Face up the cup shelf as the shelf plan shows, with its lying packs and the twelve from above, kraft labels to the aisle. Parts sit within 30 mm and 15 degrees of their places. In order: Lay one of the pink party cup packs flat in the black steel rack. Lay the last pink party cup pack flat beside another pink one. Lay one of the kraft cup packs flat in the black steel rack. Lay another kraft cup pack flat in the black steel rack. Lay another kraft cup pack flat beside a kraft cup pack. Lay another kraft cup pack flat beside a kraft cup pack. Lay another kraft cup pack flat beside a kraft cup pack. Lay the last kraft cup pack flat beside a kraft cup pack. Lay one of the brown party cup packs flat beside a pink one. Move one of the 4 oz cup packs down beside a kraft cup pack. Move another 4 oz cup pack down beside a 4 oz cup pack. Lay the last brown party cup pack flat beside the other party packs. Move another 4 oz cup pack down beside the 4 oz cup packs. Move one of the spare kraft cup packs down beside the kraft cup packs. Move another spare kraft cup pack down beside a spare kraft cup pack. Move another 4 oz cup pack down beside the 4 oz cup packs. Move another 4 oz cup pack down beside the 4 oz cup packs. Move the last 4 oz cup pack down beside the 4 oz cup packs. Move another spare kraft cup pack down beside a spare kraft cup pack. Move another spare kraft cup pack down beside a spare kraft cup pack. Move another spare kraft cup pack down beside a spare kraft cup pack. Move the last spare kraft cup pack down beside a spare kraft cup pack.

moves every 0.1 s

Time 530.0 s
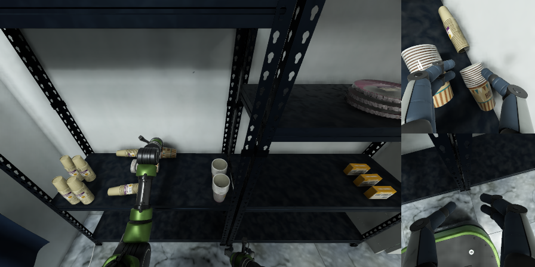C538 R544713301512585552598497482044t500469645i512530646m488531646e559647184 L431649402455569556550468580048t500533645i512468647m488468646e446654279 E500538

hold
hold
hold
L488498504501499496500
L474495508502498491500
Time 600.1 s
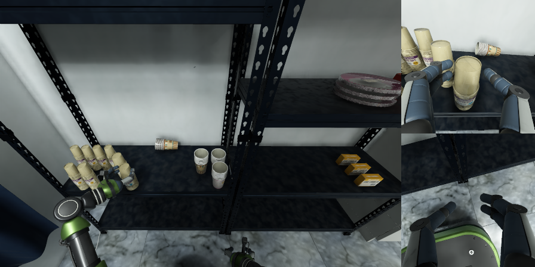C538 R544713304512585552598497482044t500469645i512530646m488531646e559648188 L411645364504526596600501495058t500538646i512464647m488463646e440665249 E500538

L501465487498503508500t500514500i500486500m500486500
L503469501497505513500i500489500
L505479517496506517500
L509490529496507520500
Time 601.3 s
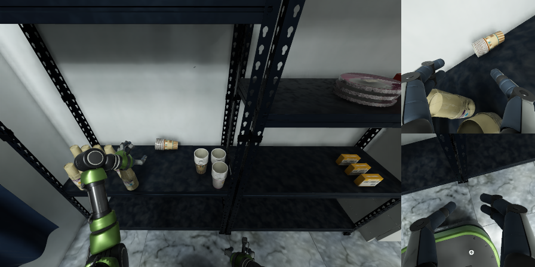C538 R544713304512585552598497482044t500469645i512530646m488531646e559648188 L420637389505544590576557468085t500552646i512449647m488450646e430655281 E500538

L516510538495509522500
L515512536494509522500
L515515535494509522500
L514517532493509522500
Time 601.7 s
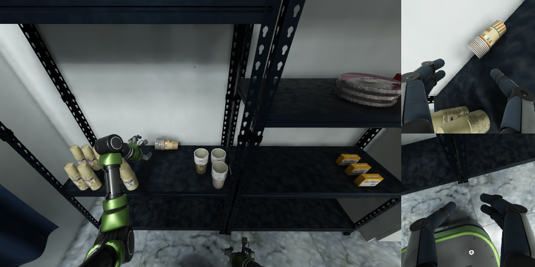C538 R544713304512585552598497482044t500469645i512530646m488531646e559648188 L425642402502551586556571457085t500552646i512449647m488450646e432649292 E500538

L514518530493509521500
L513518528493509521500
L513518526493510521500
L513518525493510521500
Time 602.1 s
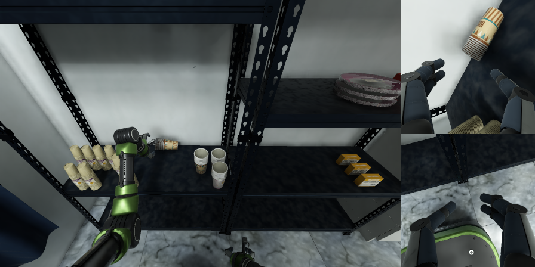C538 R544713304512585552598497482044t500469645i512530646m488531646e559648187 L429649412498558582531578446085t500552646i512449647m488450646e436643301 E500538

L513518524492510521500
L512517522492509520500
L511516520492509519500
L510513517494508516500
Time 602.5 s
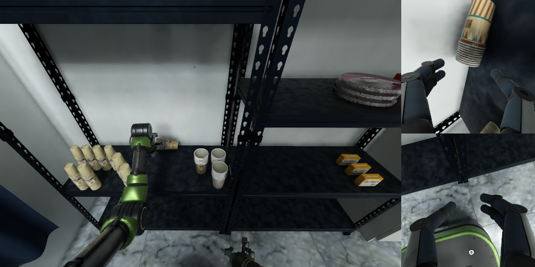C538 R544713304512585552598497482044t500469645i512530646m488531646e559648187 L433655420493564577506577436085t500552646i512449647m488450646e441637308 E500538

L508510514495506513500
L505506508497504509500
L503503504
hold
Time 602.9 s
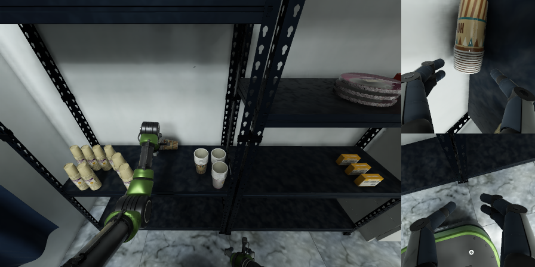C538 R544713304512585552598497482044t500469645i512530646m488531646e559648187 L435658423489566574493574433085t500552646i512449647m488450646e444634311 E500538

hold
hold
L499504506
L498510512
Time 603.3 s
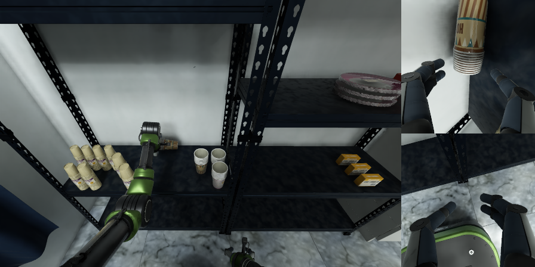C538 R544713304512585552598497482044t500469645i512530646m488531646e559648187 L435659425489566574493574433085t500552646i512449647m488450646e444633312 E500538

L497514517
L496516518
L497514517
L497512514
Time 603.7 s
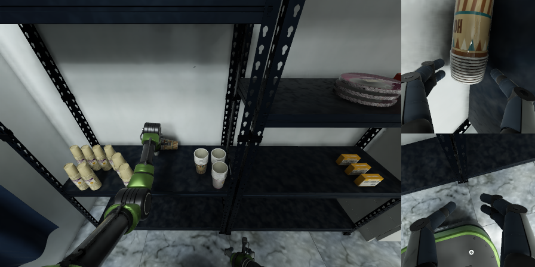C538 R544713304512585552598497482044t500469645i512530646m488531646e559648187 L434664431489566574493574433085t500552646i512449647m488450646e444629315 E500538

L498509511
L498507508
L499504505
hold
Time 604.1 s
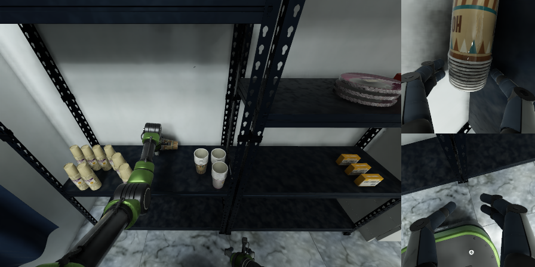C538 R544713304512585552598497482044t500469645i512530646m488531646e559648187 L434667434489566574493574433085t500551646i512449647m488450646e443625318 E500538

hold
Lt500496500i500504500m500505500
Lt500496500i500505500
Lt500496500m500506500
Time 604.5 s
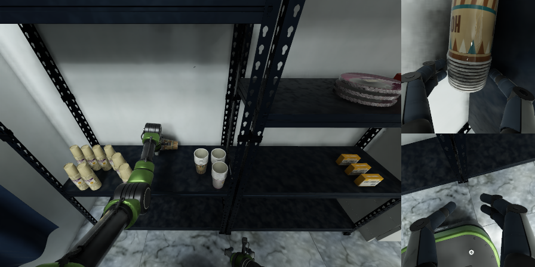C538 R544713304512585552598497482044t500469645i512530646m488531646e559648187 L434667434489566574493574433080t500549646i512452647m488453646e443625318 E500538

Lt500496500i500505500m500506500
Lt500495500i500505500m500505500
Li500505500m500505500
Lt500500499i500501500m500501500
Lt500494500i500504500m500505500
Lt500488499i500509500m500509500
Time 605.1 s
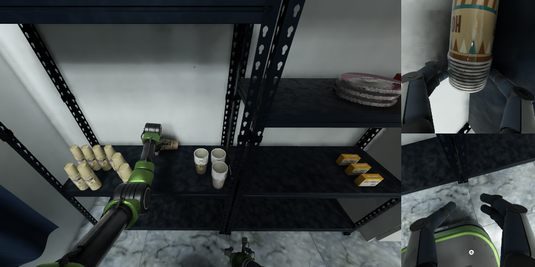C538 R544713304512585552598497482044t500469645i512530646m488531646e559648187 L434667434489566574493574433072t500546645i512456647m488457646e443625318 E500538

Lt500483498i500512499m500513499
Li500512499
Lt500483498i500514498m500514498
Lm500515498
hold
Lm500514499
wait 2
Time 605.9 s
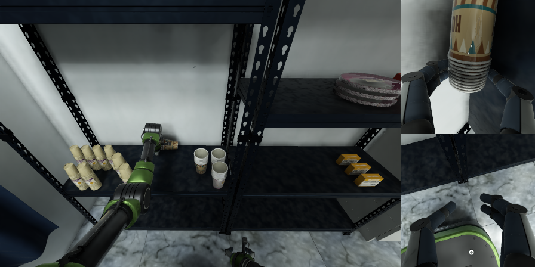C538 R544713304512585552598497482044t500469645i512530646m488531646e559648187 L434667434489566574493574433068t500543645i512458646m488458646e443625318 E500538

L500493497
L500486494
L500480491
L500477489
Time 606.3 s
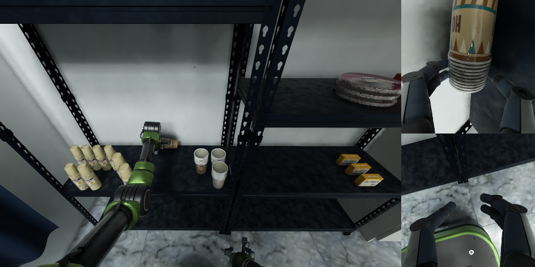C538 R544713304512585552598497482044t500469645i512530646m488531646e559648187 L434663432489566574493574433068t500543645i512458646m488458646e443626317 E500538

L500476489
L500478490
L500484493
L500490495
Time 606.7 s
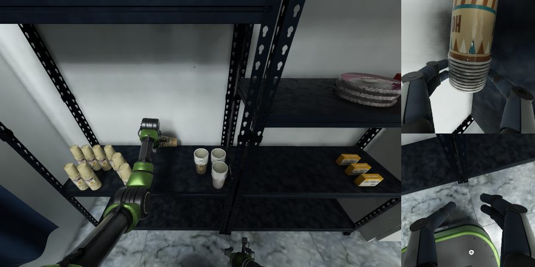C538 R544713304512585552598497482044t500469645i512530646m488531646e559648187 L434657429489566574493574433068t500543645i512458646m488458646e443628316 E500538

hold
hold
hold
L504498496502503504500
L507497492505506507500
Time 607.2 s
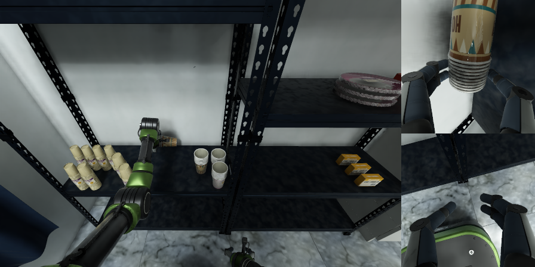C538 R544713304512585552598497482044t500469645i512530646m488531646e559648187 L434656428489566574492574433068t500543645i512458646m488458646e444629315 E500538

L511495488508509511500
L513494486510511513500
L516493484510513515500
L516493482511514515500
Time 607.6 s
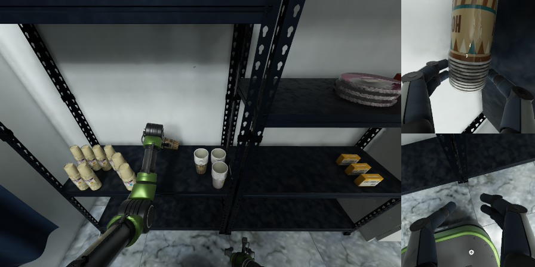C538 R544713304512585552598497482044t500469645i512530646m488531646e559648187 L438654425490557582473578443068t500543645i512458646m488458646e447637308 E500538

L516492481511514515500
L516492480512514515500
L516492479512514515500
L517492479512514515500
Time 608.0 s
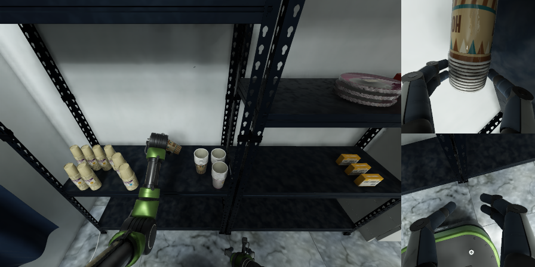C538 R544713304512585552598497482044t500469645i512530646m488531646e559648187 L444651418495544590451577460068t500543645i512458646m488458646e449647296 E500538

L517491478511514515500
L517491477511515515500
L517491476511515515500
L517491476512515515500
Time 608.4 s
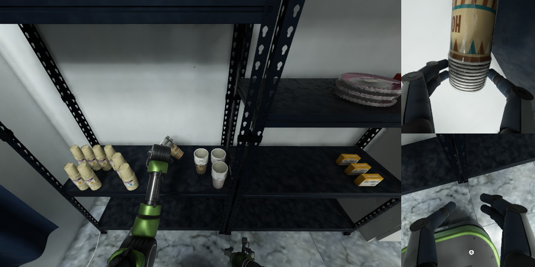C538 R544713304512585552598497482044t500469645i512530646m488531646e559648188 L449648411505532595433571479068t500543645i512458646m488458646e450654284 E500538

L518491475512515514500
L519491474512515514500
L519491473512515514500
L520492472512514514500
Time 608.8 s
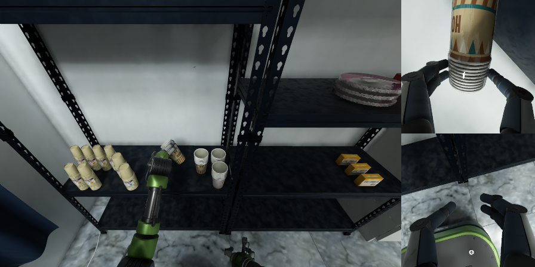C538 R544713304512585552598497482044t500469645i512530646m488531646e559648188 L455646404515522596421561498068t500543645i512458646m488458646e450660272 E500538

L521492470512515514500
L522493468512515514500
L522494466512514513500
L522496464512513512500
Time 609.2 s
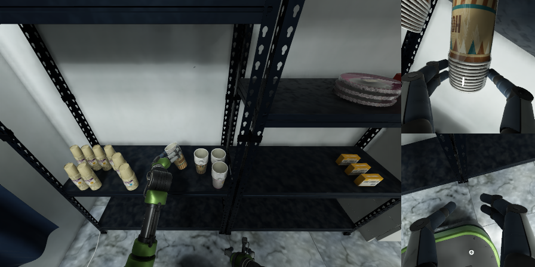C538 R544713304512585552598497482044t500469645i512530646m488531646e559648188 L464643393531512594413544523068t500543645i512458646m488458646e448663258 E500538

L522497464511512511500
L521499465510511510500
L521499466509511509500
L522500467509511509500
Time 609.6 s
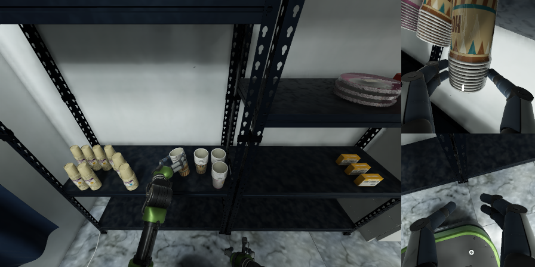C538 R544713304512585552598497482044t500469645i512530646m488531646e559648188 L470642382541506591413532537068t500543645i512458646m488458646e446665245 E500538

L525500467509511509500
L529501468509512510500
L534501472510513511500
L538503477510514512500
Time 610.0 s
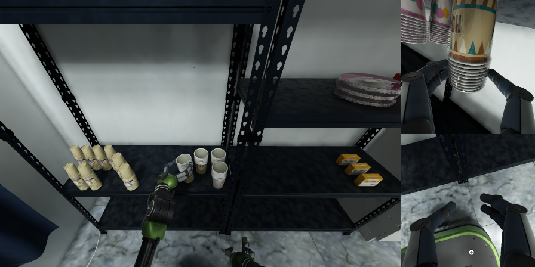C538 R544713304512585552598497482044t500469645i512530646m488531646e559648188 L481642370553502585416515553068t500543645i512458646m488458646e444665235 E500538

L536504485509513510500
L531505491507511508500
L521504496505507505500
L512502499
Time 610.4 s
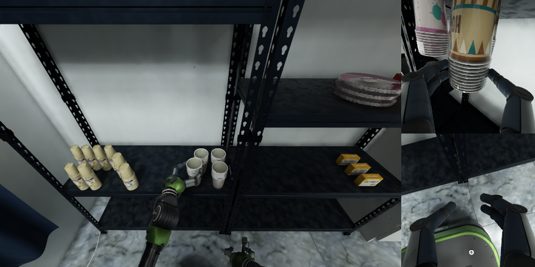C538 R544713304512585552598497482044t500469645i512530646m488531646e559648188 L492644366564501577423501564068t500543645i512458646m488458646e443665233 E500538

hold
hold
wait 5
L499500499
hold
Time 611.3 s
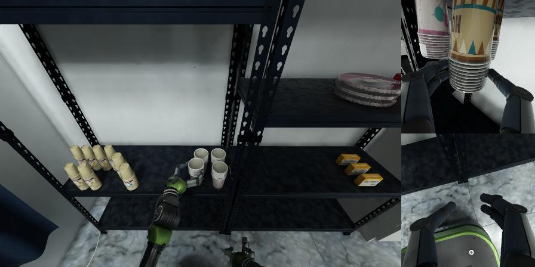C538 R544713304512585552598497482044t500469645i512530646m488531646e559648188 L493644366565501576424500565068t500543645i512458646m488458646e443665233 E500538

hold
hold
L505503500
L509507500501500500500
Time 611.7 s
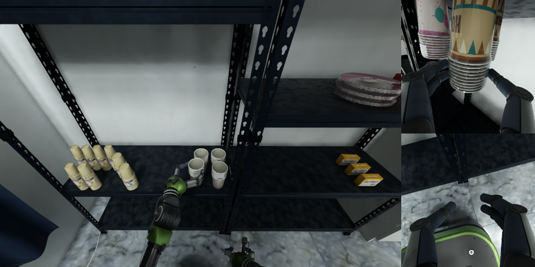C538 R544713304512585552598497482044t500469645i512530646m488531646e559648188 L494645366565501576424500565068t500543645i512458646m488458646e443665233 E500538

L513509500
L513509500
L512509500
L509508500
